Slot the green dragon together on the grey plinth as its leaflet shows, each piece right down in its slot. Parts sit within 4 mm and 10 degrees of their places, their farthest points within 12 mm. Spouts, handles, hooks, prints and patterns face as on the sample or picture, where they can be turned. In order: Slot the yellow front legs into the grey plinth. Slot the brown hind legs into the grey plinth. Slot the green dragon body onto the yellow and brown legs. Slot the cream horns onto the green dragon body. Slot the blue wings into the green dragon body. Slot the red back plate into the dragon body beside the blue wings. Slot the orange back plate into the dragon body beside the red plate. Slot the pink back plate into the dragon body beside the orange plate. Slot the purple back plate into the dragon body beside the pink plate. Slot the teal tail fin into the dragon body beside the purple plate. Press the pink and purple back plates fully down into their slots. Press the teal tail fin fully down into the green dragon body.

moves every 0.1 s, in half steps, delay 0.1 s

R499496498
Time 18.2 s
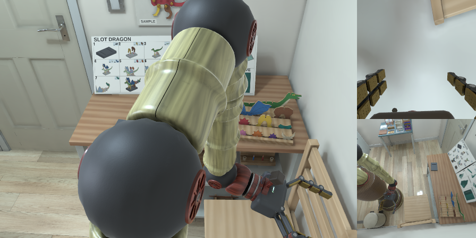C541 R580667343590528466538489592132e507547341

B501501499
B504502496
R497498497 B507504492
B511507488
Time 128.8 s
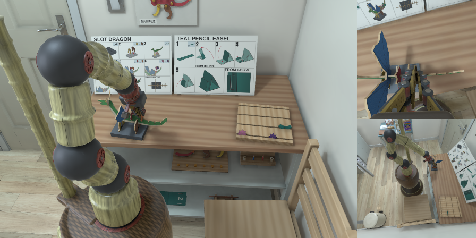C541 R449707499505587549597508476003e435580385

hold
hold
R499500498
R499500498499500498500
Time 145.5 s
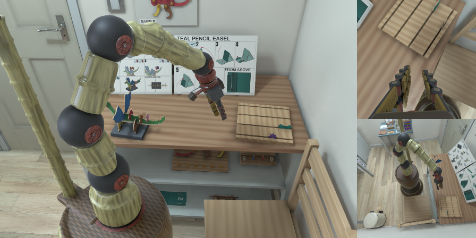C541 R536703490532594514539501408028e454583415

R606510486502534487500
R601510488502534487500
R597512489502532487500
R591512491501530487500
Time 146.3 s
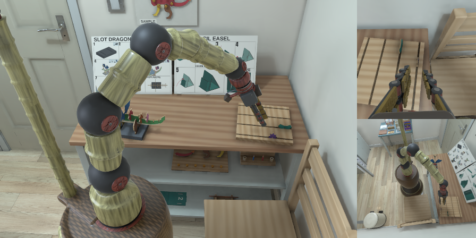C541 R577710485548588497493500400028e476595429

R548520494499516496500
R526518497499510498500
R508514498
R499506498
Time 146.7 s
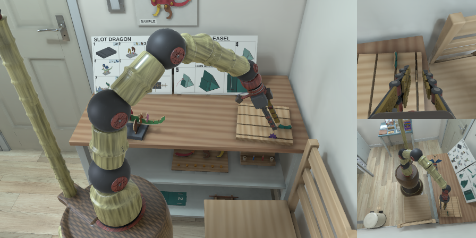C541 R588714484548587491481500402028e484600434

hold
hold
hold
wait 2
R496496501
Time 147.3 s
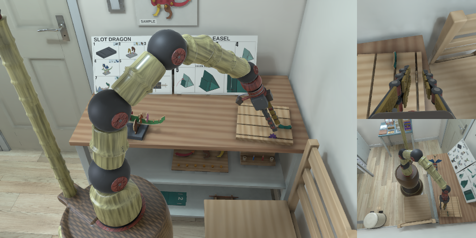C541 R588715484549587491481500402028e484601434

hold
hold
hold
R498502499
R498512499
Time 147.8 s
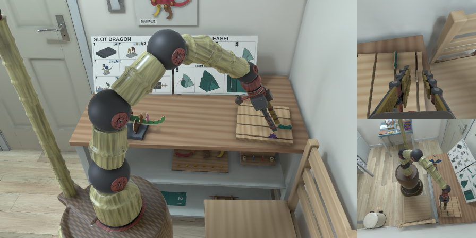C541 R588715485549587491481500402028e484601434

R498524499
R500532500
R498532499
R498526499499500498472
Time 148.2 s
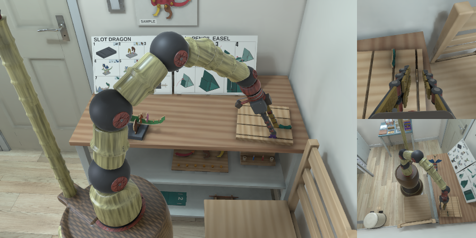C541 R588722485549587491481500402028e486603436

R498514499
R498508499
hold
hold
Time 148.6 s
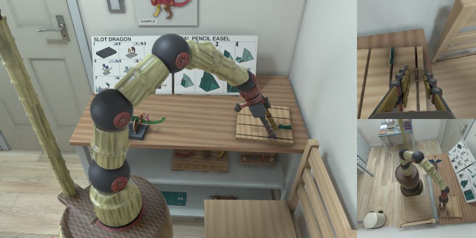C541 R588725485549586490481500402028e487605437

hold
hold
hold
hold
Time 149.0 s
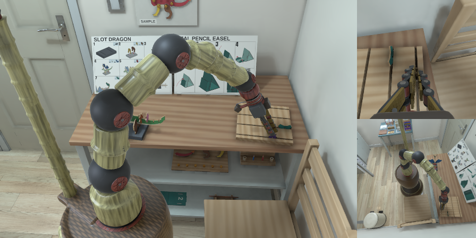C541 R588725485549586490481500402004e487605437

hold
hold
R498486499
R498476499
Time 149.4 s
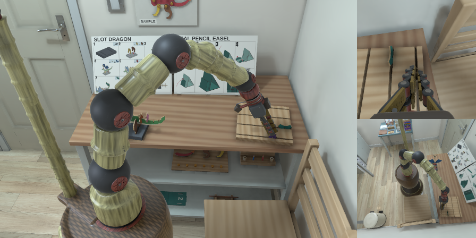C541 R588725485549586490481500402003e487605437

R488462501500496500500
R473454501500490500500
R447450505501482502500
R423450506501474504500
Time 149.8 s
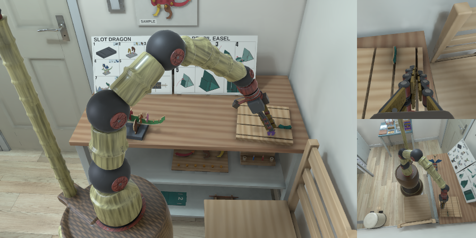C541 R582717485550587494488500401002e480599432

R407454508500468506500
R398458508499466511500
R397462511499466513500
R396464509498464513500
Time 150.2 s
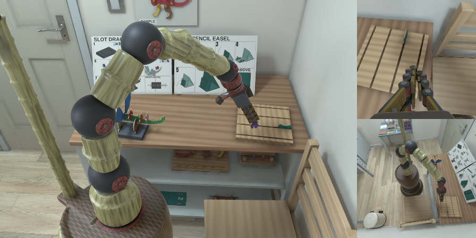C541 R562708487545589506512500401002e466589423

R396466509498464513500
R395468509498464513500
R394468507496464514500
R394468507497464511500
